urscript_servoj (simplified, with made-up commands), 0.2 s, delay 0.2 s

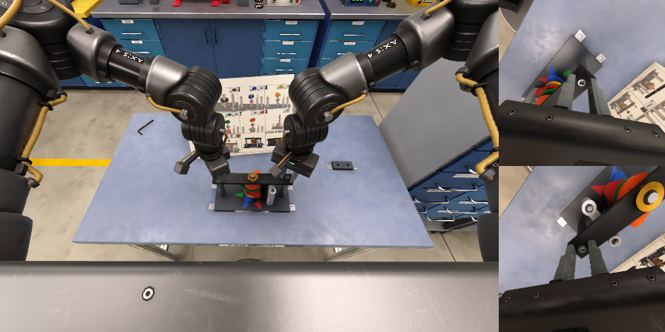R joints 108 12 -123 123 -56 0 -135, 412 -117 1010, 0 0 -100, 49 87 0, 22. L joints 101 12 -113 120 -67 0 135, 415 99 1010, 0 0 -100, 86 50 0, 22. Torso joints 841. Base. Head 0 57. Camera 120 1 1523, 54 0 -84, 0 -100 0
right: servoj([1.8812, 0.2077, -2.1490, 2.1396, -0.9791, -0.0033, -2.3643])
right: rq_move(205)
left: servoj([1.7711, 0.2094, -1.9769, 2.0867, -1.1630, -0.0037, 2.3638])
left: rq_move(203)
set_torso([0.841])
set_base([0.000, 0.000, 0.0000])
set_head([0.0018, 1.0003])

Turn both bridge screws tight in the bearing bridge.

right: servoj([1.8806, 0.2063, -2.1491, 2.1384, -0.9790, -0.0033, -2.3828])
right: rq_move(255)
left: servoj([1.7696, 0.2107, -1.9755, 2.0888, -1.1645, -0.0052, 2.3895])
left: rq_move(254)
set_base([0.000, 0.000, -0.0001])
